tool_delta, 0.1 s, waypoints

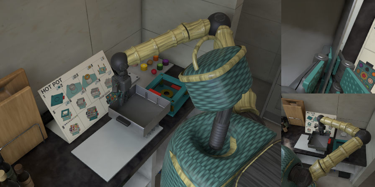R -95 975 1038, 0 100 0, -79 0 61, 3. Base. Camera 1121, 0 67 74, 100 1 0

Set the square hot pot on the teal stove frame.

R404478499502499506497 B500500500
